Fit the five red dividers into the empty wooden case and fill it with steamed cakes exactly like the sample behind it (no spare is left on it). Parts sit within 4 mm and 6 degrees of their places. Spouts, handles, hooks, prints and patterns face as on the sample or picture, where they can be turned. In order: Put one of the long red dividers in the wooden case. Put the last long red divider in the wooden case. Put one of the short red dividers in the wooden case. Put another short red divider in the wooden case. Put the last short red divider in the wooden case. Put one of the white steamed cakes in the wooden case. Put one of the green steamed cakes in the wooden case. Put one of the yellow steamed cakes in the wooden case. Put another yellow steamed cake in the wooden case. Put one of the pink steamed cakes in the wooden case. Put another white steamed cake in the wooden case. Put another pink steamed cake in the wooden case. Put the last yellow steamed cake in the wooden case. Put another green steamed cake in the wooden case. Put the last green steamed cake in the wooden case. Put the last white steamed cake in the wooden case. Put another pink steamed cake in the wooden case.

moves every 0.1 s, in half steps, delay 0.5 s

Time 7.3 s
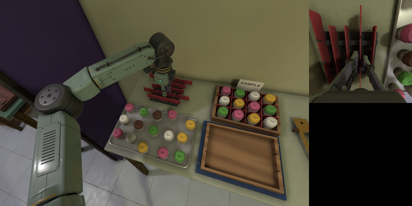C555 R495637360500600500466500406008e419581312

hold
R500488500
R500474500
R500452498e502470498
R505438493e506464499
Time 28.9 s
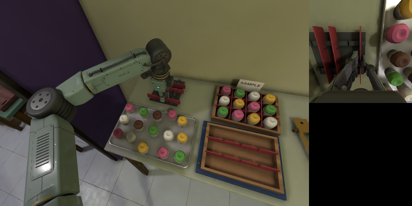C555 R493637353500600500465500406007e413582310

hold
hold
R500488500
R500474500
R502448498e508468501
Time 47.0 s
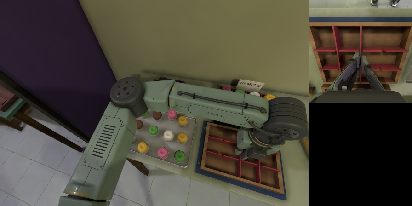C555 R558636288500600500405500531008e471583315

hold
R500486500
R498470502500498500500
R492448513500492500500
R481440529500484500500
R467452551500474502500e461472506
R454474567500468502500e446480507
R449488577500464500500e438492508
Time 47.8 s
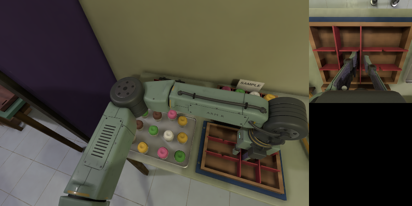C555 R558635288500600500405500531018e472583315

R449496577500462500500e440500506
R449500577500462500500e447498503
R449502577502462500500
R449500577502462500500
R446500578500462500500
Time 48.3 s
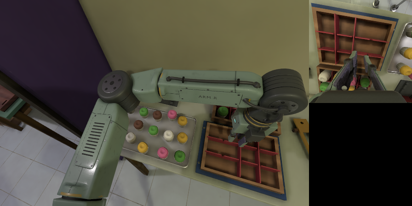C555 R551623298500600500401500514018e464577316

R449500577500462500500e456496497
R449500575500462502500
R449500577500462502500
R448500578502462500500
R449500577502464500500e468494495
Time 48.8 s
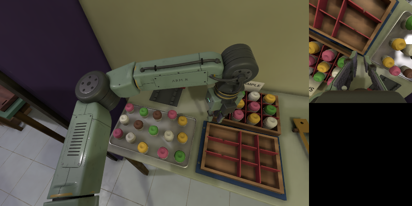C555 R538623319500600500402500478018e448577317

R449500577500464500500
R449500577500462500500
R449502577502462500500
R449500577502462500500
R449504575502462500500e496494499
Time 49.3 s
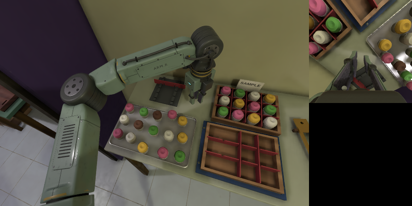C555 R523623342500600500418500443018e437577316

R451514573502462500500
R456522566502466500500
R470526544500474500500
R486526522500484500500
R497518508502492500500
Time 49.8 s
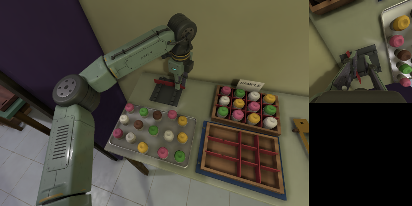C555 R510623361500600500440500420018e434577315

hold
hold
hold
R500510500
R500522500
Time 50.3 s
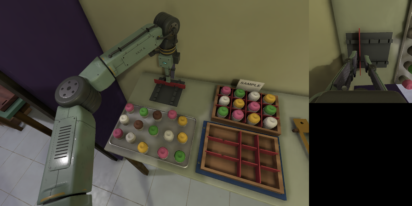C555 R501628375500600499464499407018e434579316

R500532500
R500534500
R500524500e496504499
R500512500e498500500
hold
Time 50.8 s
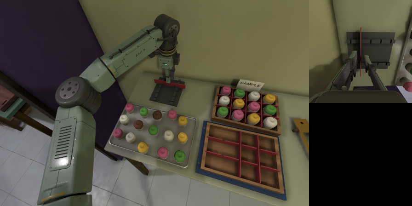C555 R501630376500600500465500406018e434580316

hold
R500500500500500500482
hold
hold
hold
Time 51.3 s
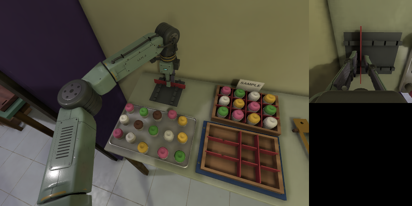C555 R501637376500600500465500406018e433583316

hold
hold
hold
hold
hold
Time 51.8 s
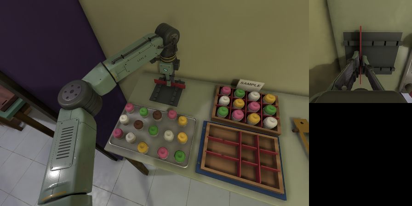C555 R501637376500600500465500406003e433583316

hold
R500488500
R500472500
R501446496
R506430491500502500500
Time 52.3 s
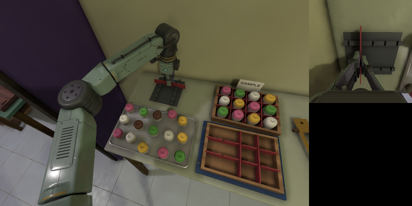C555 R501637376500600500465500406002e433583316

R517434470500512502500e503464496
R529452448500524502500e497470495
R535470435500532500500e492482497
R536486431498536500500e490496496
R538496431498538500500e496504499
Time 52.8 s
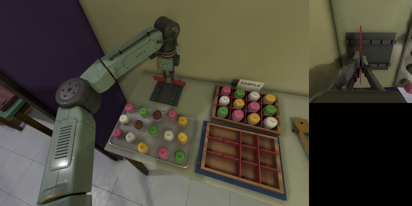C555 R501629375500600500465500406002e433581316

R538500429498540500500e500500500
R541500428498540500500e502502500
R538500431498538500500e510506504
R540500430498540500500e515506505
R538502429500540500500e514500502
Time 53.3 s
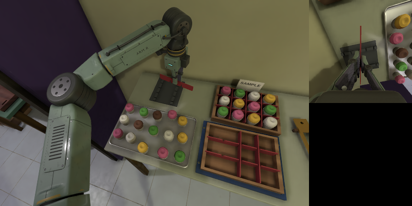C555 R510619358500600501440501420002e432575315

R538502429500538500500
R538500429498538500500
R539498427498540500500
R538500431500538500500
R538500429500538500500e534498504
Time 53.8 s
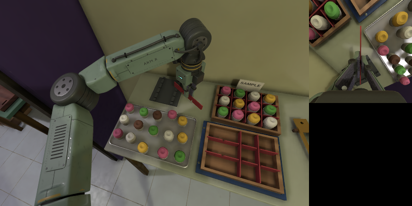C555 R519619341500600500417500445002e434575315

R541500428498540500500e538490502
R538500431498540500500e533474499
R538502431500540500500e535470498
R538504431500538500500e541484499
R538508429498538500500e547500500
